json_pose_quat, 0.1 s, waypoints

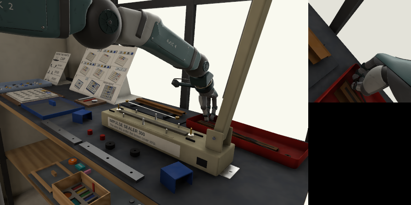R 18 -803 28, -10 -4 -99, 6 -100 4, 4, tips 16 36 124, 24 56 126, 6 55 125. Base. Camera -344 -83 310, 63 -72 -28, -74 -67 3
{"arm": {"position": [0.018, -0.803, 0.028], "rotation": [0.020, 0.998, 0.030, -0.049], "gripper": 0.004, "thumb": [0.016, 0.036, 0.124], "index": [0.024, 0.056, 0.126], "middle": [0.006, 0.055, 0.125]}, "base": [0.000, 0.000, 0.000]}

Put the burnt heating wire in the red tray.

{"arm": {"position": [0.018, -0.803, 0.027], "rotation": [0.020, 0.998, 0.030, -0.050], "gripper": 0.000, "thumb": [0.017, 0.048, 0.120], "index": [0.023, 0.049, 0.123], "middle": [0.006, 0.050, 0.122]}, "base": [-0.001, 0.000, 0.000]}
